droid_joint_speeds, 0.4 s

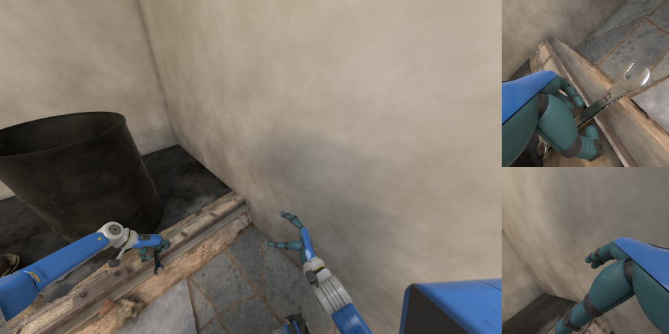R joints -26 18 -12 123 -11 -1 97, 468 -170 375, 67 73 -14, 74 -62 26, 96, tips 15 -12 123, 21 106 124, 4 106 125. L joints 42 52 -64 57 -62 48 105, 575 315 159, -8 1 -100, -45 89 5, 22, tips 16 -21 107, 17 -71 107, 6 -44 68. Torso joints 76. Base. Head -10 35. Camera 138 -15 884, 81 -14 -57, -18 -98 0

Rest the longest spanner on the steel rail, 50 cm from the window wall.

[0.00, 0.00, 0.00, 0.00, 0.00, 0.00, 0.00, 0.00, 0.000, 0.000, 0.000, 0.000, 0.000, 0.000, 0.000, 0.000, 0.000, 0.02, 0.11, -0.02, 0.17, -0.02, -0.01, 0.11, 0.80, 0.001, -0.003, 0.000, 0.000, 0.008, 0.000, 0.000, 0.004, 0.011, 0.000, 0.000, 0.000, 0.000, 0.00, 0.00]
